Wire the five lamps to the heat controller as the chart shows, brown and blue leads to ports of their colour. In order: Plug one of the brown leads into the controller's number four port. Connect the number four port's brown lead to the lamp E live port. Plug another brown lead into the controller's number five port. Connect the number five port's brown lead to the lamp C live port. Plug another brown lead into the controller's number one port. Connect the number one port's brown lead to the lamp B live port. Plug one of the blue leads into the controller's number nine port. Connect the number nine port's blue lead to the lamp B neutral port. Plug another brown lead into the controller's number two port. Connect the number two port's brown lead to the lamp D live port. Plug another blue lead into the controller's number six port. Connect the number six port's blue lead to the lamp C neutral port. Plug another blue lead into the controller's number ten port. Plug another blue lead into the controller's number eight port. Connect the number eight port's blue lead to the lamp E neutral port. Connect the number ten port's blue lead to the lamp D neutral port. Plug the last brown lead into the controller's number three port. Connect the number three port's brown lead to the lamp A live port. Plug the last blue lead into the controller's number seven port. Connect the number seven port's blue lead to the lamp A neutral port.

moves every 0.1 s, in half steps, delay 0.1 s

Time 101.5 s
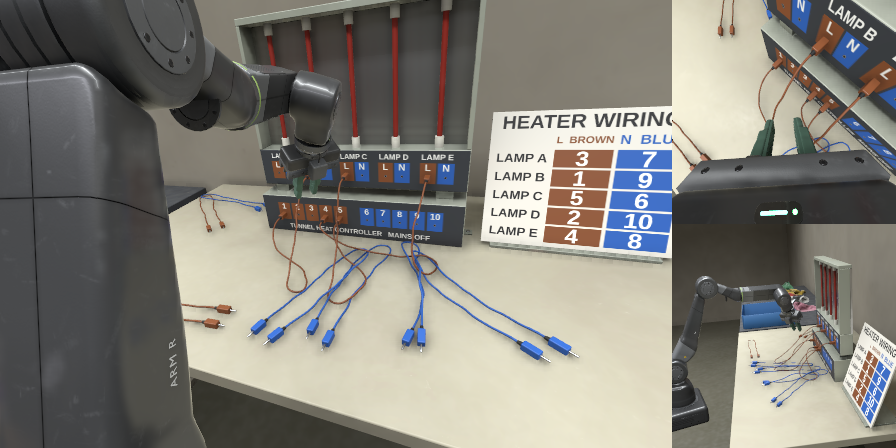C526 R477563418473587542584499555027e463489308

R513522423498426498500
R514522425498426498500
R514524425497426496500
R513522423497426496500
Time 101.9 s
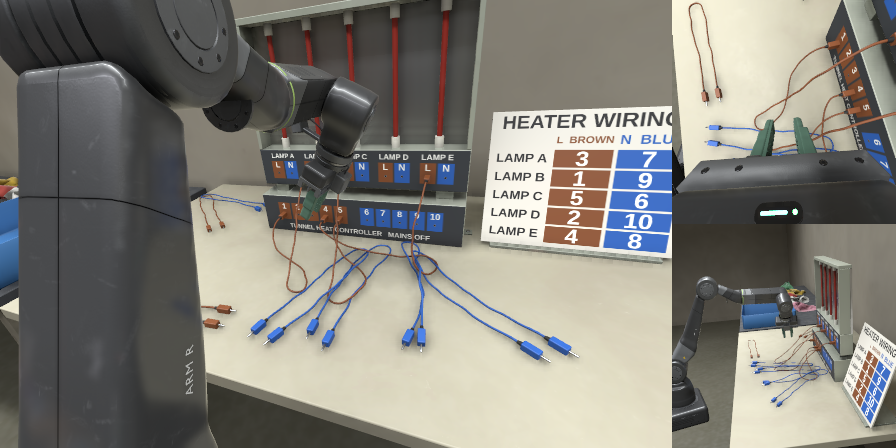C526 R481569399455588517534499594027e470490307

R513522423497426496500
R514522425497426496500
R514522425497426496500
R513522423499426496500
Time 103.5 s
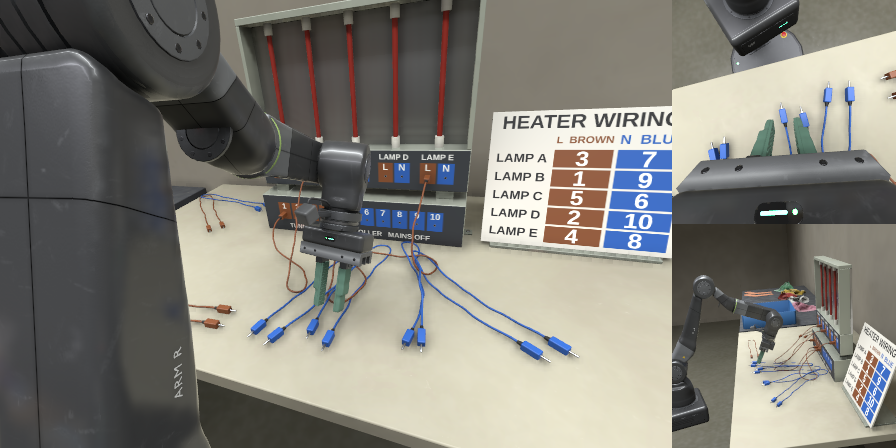C526 R488589355479591464413500550027e467488304

R500500498
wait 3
R499510494500502500500
R499522492500504500500
R497536490500508500500
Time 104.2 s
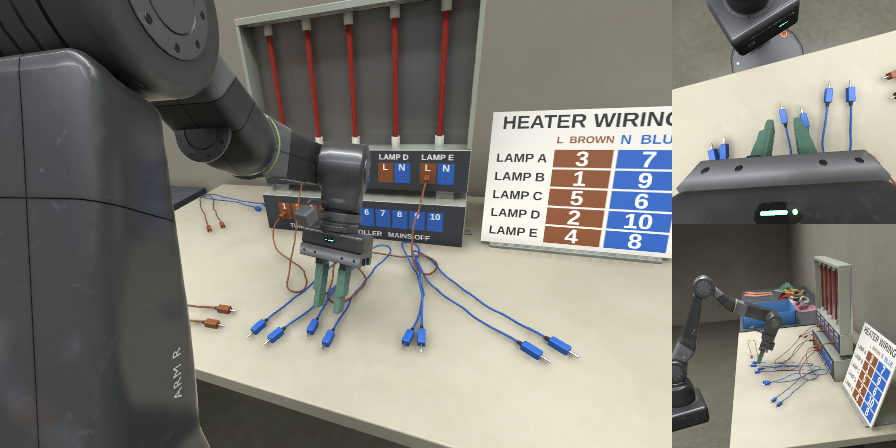C526 R488590354479591464414500551027e467488304

R496546488500512500500
R496542488500508500500
R497532490500504500500
R497522494
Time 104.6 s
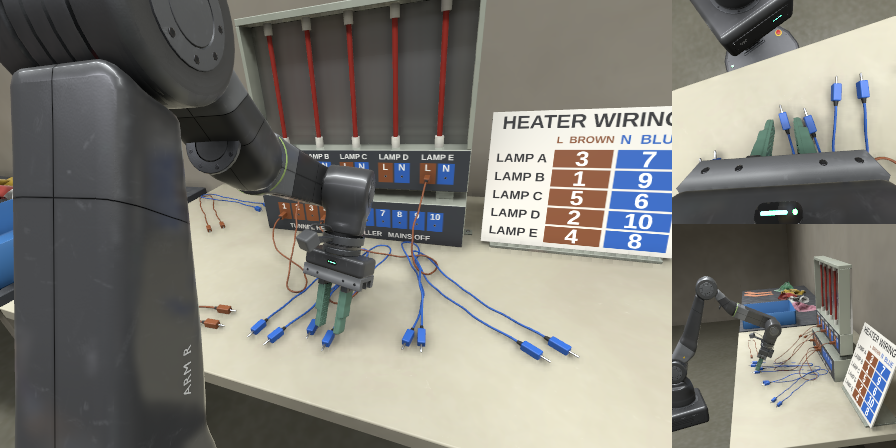C526 R488600352476590465417500556027e469490308

R497512496
R498506498
hold
R500498498
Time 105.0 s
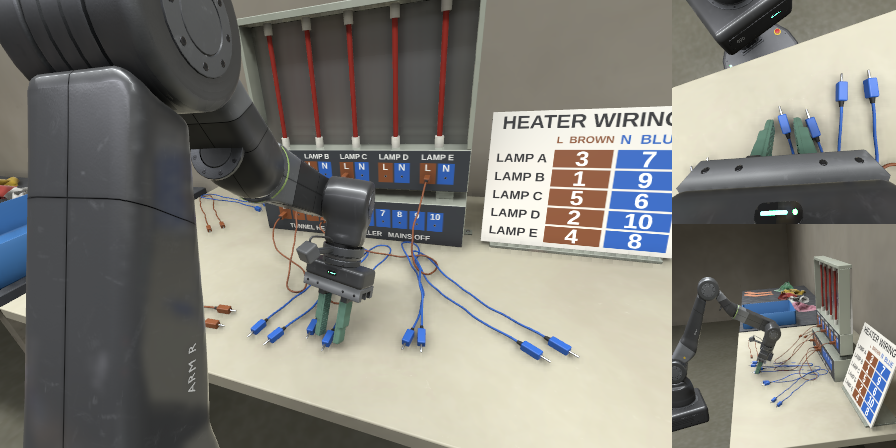C526 R487603352476590465418500557027e469490308

R500498498500500500473
hold
hold
hold
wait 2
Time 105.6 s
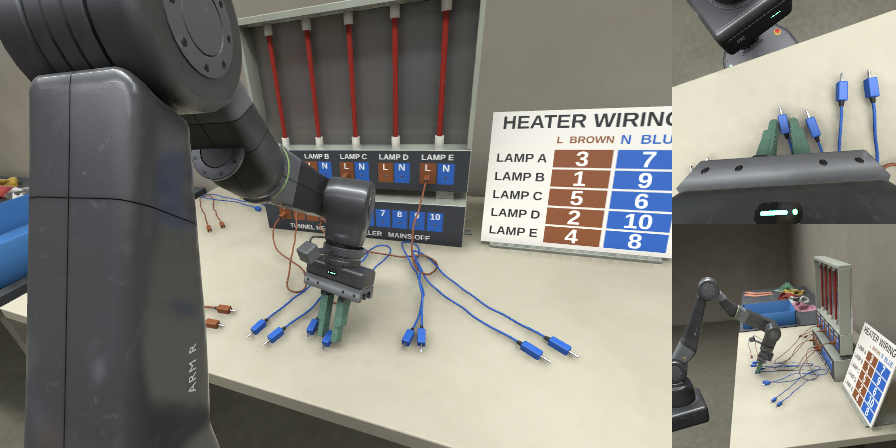C526 R487603352476590465418500557012e469490309

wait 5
R500488498
R500476498502504500500
R500458500502510500500
R502444502500516500500
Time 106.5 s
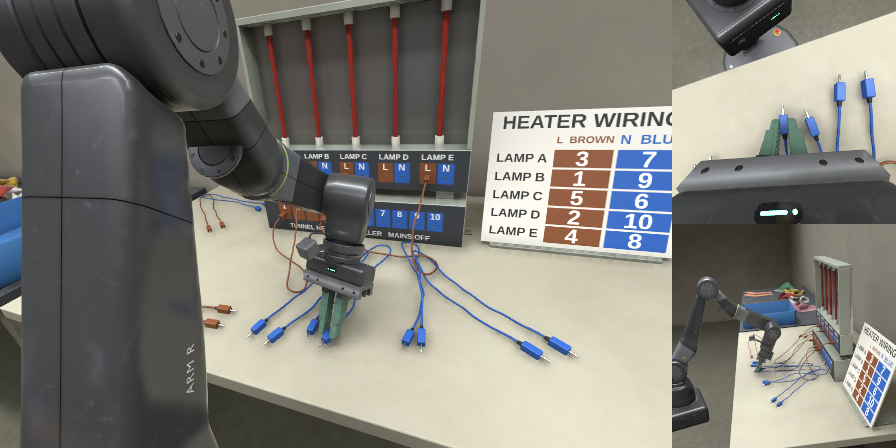C526 R487601352475591466418500558012e469489307

R509438509498530500500
R516438514498544500500
R521446521500558502500
R526456529500568502500
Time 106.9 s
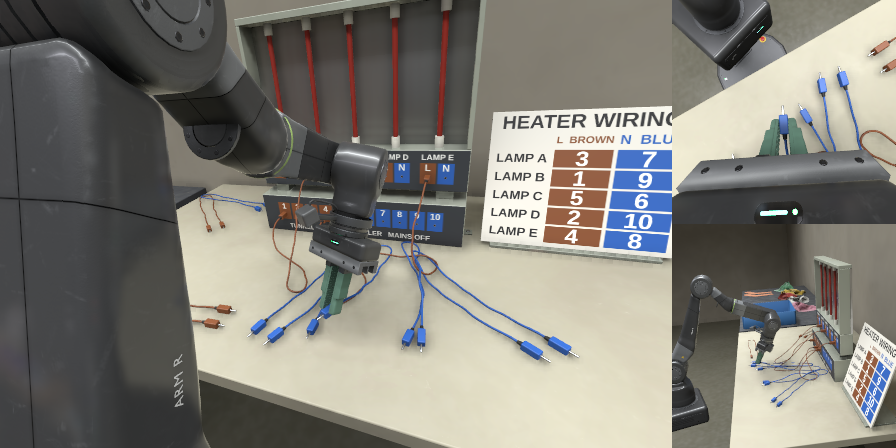C526 R489588354468591472434500575012e470486300

R533466532500574500500
R537474535500576500500
R542484536500576500500
R544490538500576500500
